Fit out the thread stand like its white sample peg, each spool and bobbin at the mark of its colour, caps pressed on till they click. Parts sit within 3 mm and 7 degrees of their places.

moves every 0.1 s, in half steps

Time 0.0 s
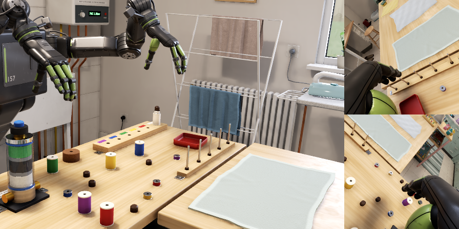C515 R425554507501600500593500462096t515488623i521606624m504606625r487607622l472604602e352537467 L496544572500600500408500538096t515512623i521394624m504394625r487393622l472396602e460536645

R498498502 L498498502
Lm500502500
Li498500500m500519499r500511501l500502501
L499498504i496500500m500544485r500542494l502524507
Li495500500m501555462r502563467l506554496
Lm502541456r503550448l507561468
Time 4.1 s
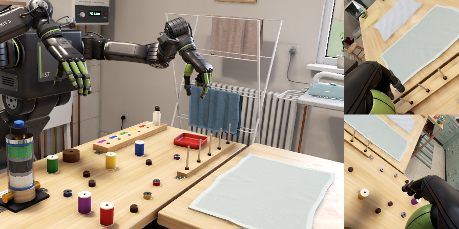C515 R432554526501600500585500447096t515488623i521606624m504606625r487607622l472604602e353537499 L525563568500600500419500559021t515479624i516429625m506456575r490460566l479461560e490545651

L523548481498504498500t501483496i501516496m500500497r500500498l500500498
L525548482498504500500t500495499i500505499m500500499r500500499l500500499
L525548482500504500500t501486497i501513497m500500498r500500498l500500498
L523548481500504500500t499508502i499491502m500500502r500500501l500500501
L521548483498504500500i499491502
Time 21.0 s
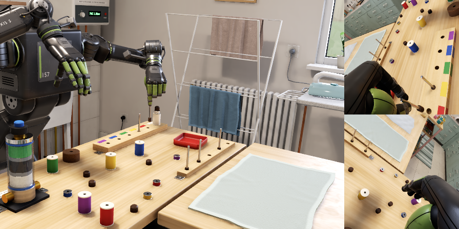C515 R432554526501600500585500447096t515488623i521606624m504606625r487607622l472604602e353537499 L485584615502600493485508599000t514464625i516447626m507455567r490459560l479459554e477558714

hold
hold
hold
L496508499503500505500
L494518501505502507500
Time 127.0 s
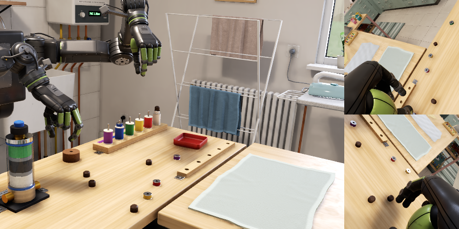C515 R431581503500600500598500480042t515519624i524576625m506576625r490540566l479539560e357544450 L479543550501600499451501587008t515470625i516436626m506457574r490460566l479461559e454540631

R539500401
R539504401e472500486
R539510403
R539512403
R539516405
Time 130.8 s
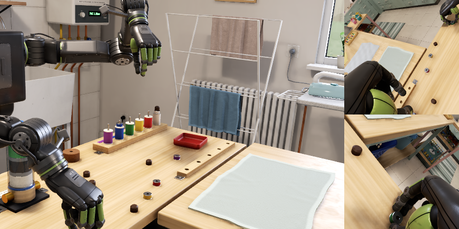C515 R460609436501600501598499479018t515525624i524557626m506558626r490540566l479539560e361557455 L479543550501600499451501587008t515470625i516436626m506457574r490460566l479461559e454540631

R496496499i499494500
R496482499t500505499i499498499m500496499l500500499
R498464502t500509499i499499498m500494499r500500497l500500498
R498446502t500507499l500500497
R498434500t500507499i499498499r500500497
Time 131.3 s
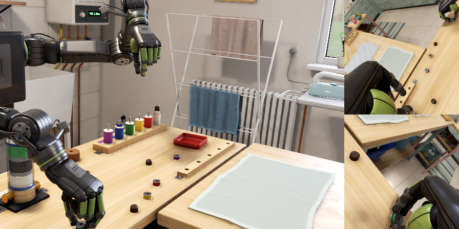C515 R460603436501600501598499479015t515526624i524555625m507558625r490540564l479539558e361555454 L479543550501600499451501587008t515470625i516436626m506457574r490460566l479461559e454540631

R498430500t500508498m499495498r500500497l501501497
R498434502t500509498i499497499r500500497
R498450502t500510498i500496499m499493498r500500497l501501498e506472501
R498468502r500500497l500500498
R498482500m500493497l500500498
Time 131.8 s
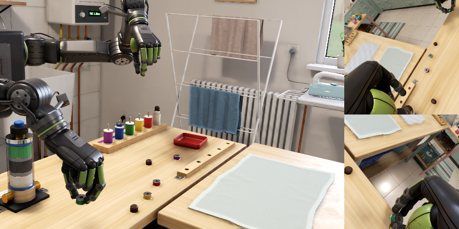C515 R460588436501600501598499480013t516528624i524554625m506558626r490540560l479540554e361547453 L479543550501600499451501587008t515470625i516436626m506457574r490460566l479461559e454540631

R498494500502500500500i499497499m500492496r500501497l500500498
Rt500510498l500501498
Rt500511497i499496498m500493497
Ri499497499m500493497r499501499
Rt500509498l500501499 B500506500
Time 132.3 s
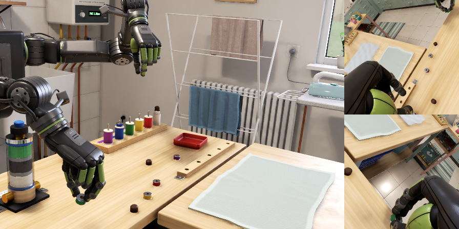C515 R460588436501600502598499480009t515530624i523552624m506557626r490541557l479541552e362547454 L479543550501600499451501587008t515470625i516436626m506457574r490460566l479461559e454540631

B500515500
Rm499491496r500502499 B500527500
B500537500
B500546499
B500552499
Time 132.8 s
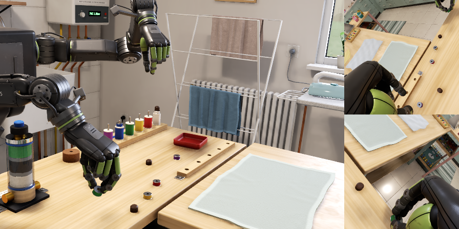C515 R469588449501600502598499480008t515530624i523551624m506557626r490543556l478542551e370547467 L487543563501600500451501587008t515470625i516436626m506457574r490460566l479461559e462540645

B499556500
B499558500
B500559499
B500557499
B500553500
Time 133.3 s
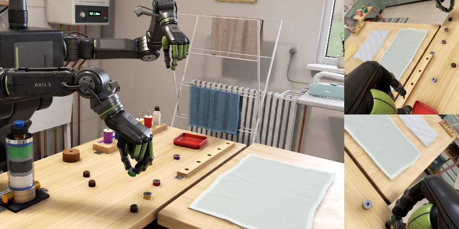C515 R485588476501600501598499479008t515530624i523551624m506557626r490543556l478542551e386547494 L504543590501600499451501587008t515470625i516436626m506457574r490460566l479461559e479540671

B500547500
B500540500
Rt501508498i500499500m500491495 B500530500
B500520500
B500509500
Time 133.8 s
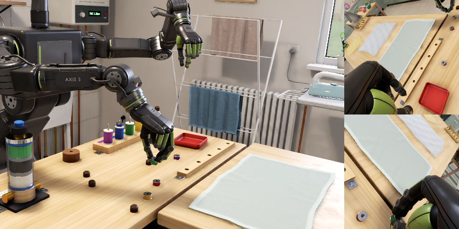C515 R496588493501600501598499479009t515530624i523551624m506557626r490543556l478542551e396547510 L515544607501600499451501587008t515470625i516436626m506457574r490460566l479461559e490540687

hold
hold
R491496517 B500500500
R490492541
R485486560
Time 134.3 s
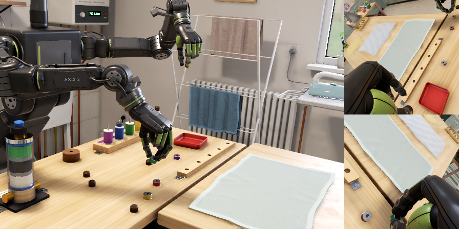C515 R494587496501600502598499479009t516530624i523551625m506557626r490543556l478542551e395547509 L515543606501600500451501587008t515470625i516436626m506457574r490460566l479461559e490540688

R479484572
R475484583m499490495
R472482591t501510497m499489494
R469480594t501511497
R469480596e496486497
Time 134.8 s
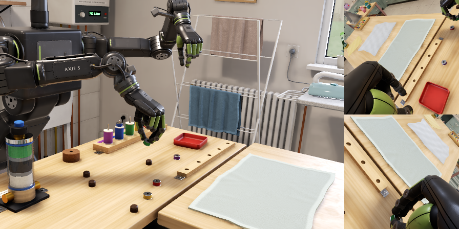C515 R488583519501600501598499479008t516531624i523551625m506557626r490543556l478542551e390546507 L515543607501600499451501587008t515470625i516436626m506457574r490460566l479461559e490540688

R469482598i500498499e502482500
R469484598t500510497e511488506
R471486599
R471488599
R469490598
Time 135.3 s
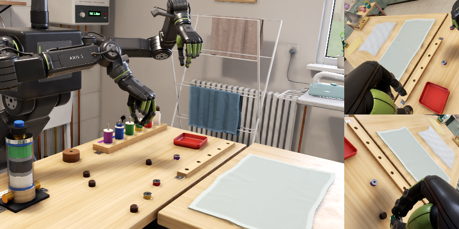C515 R480580546501600501598499479008t516531624i524551624m506557626r490543556l478542551e393543508 L515543607501600499451501587008t515470625i516436626m506457574r490460566l479461559e490540688

R469492598
R469496598i500499500m499488493
R469500598e544492531
R469506594e547494535
R470512591e547502537
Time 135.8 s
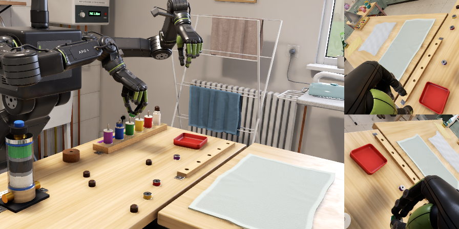C515 R473580573501600501598500479008t516531624i524551625m505557626r490543556l478542551e403541515 L515543607501600499451501587008t515470625i516436626m506457574r490460566l479461559e490540688

R474518579e543506537
R478518563500498500500t499505499i500501500m501490495
R483514546
R487512532
R491508517t499507498m499491495
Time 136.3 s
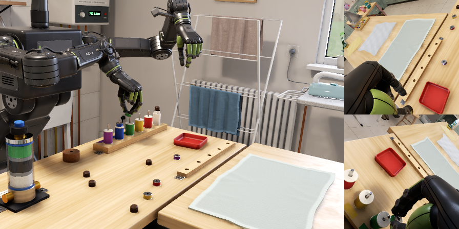C515 R468585589501600501598500480010t516529624i524552624m507556626r490543556l478542551e412543523 L515543607501600499451501587008t515470625i516436626m506457574r490460566l479461559e490540688

hold
hold
Rt500504499i499499500m500494497r500500501l500500501
Rr500499501
Rr500499502l501499502
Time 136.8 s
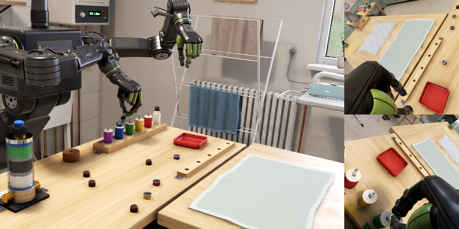C515 R468585590500600501598500480010t515529624i523551625m507556626r490543557l478542551e412544524 L515543607501600499451501587008t515470625i516436626m506457574r490460566l479461559e490540688

R498496500496500497500t500507499m499493497
R498492502493500493500t501508498i500498499m499492496r499500500l501500500
R495492505486500488500r500501499
R495492507479500481500r500501498l500501499
R495494509475500478500i500499500
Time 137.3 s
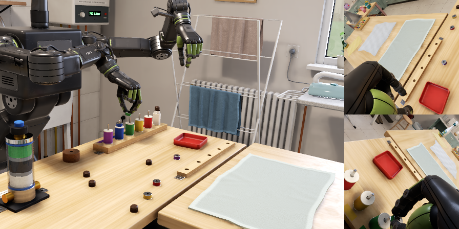C515 R468584590509599490597489481009t516530624i523551624m506556626r490543557l479542552e415541527 L515543607501600499451501587008t515470625i516436626m506457574r490460566l479461559e490540688

R495498509475502476500
R497500510475500476500e523482532
R497498508475500476500
R495498507479500481500
R495500505486500488500
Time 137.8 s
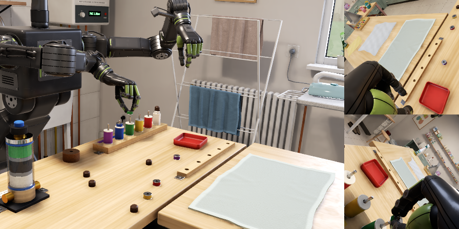C515 R468584592529590468593465485009t516530624i524551625m506556626r490543556l478542551e421538535 L515543607501600499451501587008t515470625i516436626m506457574r490460566l479461559e490540688

R498500502491500493500
hold
R496498499
hold
hold
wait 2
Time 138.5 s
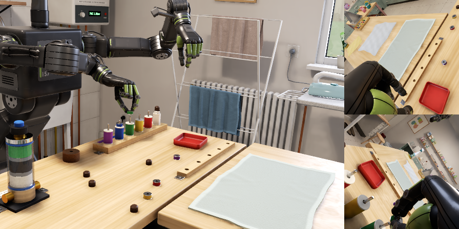C515 R468584592532588465591462487009t516530624i524551625m506556626r490543556l478542551e422538537 L515543607501600499451501587008t515470625i516436626m506457574r490460566l479461559e490540688

R498500500
hold
R496500497
hold
hold
R498498500502500500500
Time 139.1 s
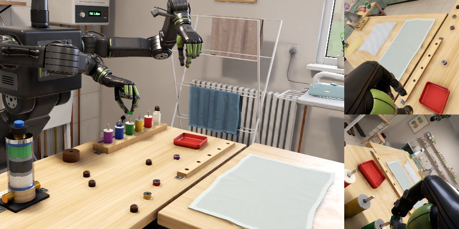C515 R468585592532588465591462487009t516530624i524551625m506556626r490543556l478542551e422538537 L515543607501600499451501587008t515470625i516436626m506457574r490460566l479461559e490540688

R498498498510500500500
R497500495516500500500
R497502493520500501500
R497502493518500501500t499507499i499500500l500500499
R499506496510500501500
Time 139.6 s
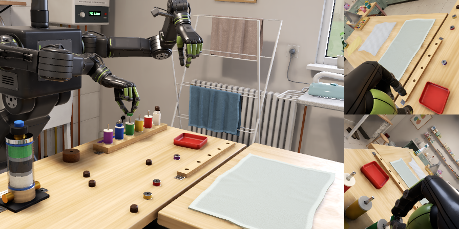C515 R468586591531592477592465482009t516530624i523551625m506556626r490543556l478542551e419541532 L515543607501600499451501587008t515470625i516436626m506457574r490460566l479461559e490540688

R498508500
R498510500
R498510500
R496510499
R496510499
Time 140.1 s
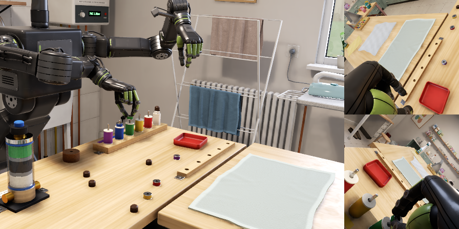C515 R468589591530593478592465481009t515529624i523551625m506556626r490543556l478542551e419543531 L515543607501600499451501587008t515470625i516436626m506457574r490460566l479461559e490540688

R496508499e500500498
R498508500
R498508500
R498510500
hold
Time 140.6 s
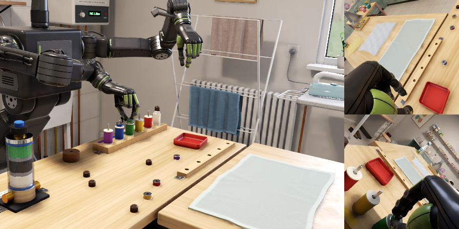C515 R468591591530593478592465481009t515529624i523551625m506556626r490543556l478542551e419544531 L515543607501600499451501587008t515470625i516436626m506457574r490460566l479461559e490540688

hold
hold
Rt500504499m500495498
R496496499t500501500m500499500
Rt500498500i500502500m500502500
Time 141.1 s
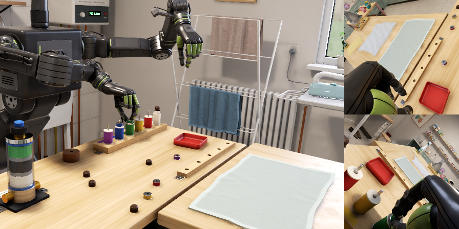C515 R468592591530593478592465481010t515529624i523551625m506557627r490543556l478542551e419544532 L515543607501600499451501587008t515470625i516436626m506457574r490460566l479461559e490540688

R498496498t500496500i500504500m500504500
Rt500491500i500514500m500513499r500499502l500499501
R498494500t500487500i500522501m500518499r500497503l500499503
R498482500t500493500i501519501m500514499r500498506l501498506
R498466500r500500504l501499504
